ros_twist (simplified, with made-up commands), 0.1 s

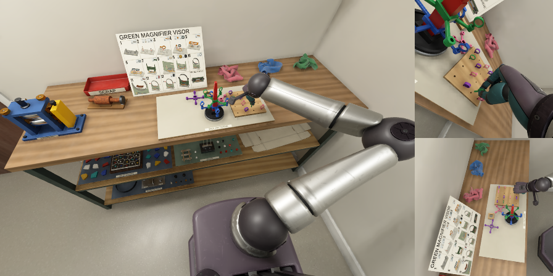R 573 -143 92, 6 -40 -91, 99 13 1, 0, tips 15 40 124, 17 50 125, 6 44 70, -10 40 62, -21 40 56. Base. Camera 14 142 642, 57 -8 -82, -13 -99 0

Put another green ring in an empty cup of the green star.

twist: {linear: {x: -0.081, y: 0.189, z: 0.121}, angular: {x: -0.02, y: -0.11, z: 0.41}}
gripper: {position: 0.000}
thumb: {thumb_x: 0.000, thumb_y: 0.000, thumb_z: 0.000}
index: {index_x: 0.000, index_y: 0.000, index_z: 0.000}
middle: {middle_x: 0.000, middle_y: 0.000, middle_z: -0.015}
ring: {ring_x: 0.001, ring_y: -0.001, ring_z: -0.015}
little: {little_x: 0.000, little_y: 0.000, little_z: 0.000}
cmd_vel: {linear: {x: 0.000, y: 0.000}, angular: {z: 0.00}}
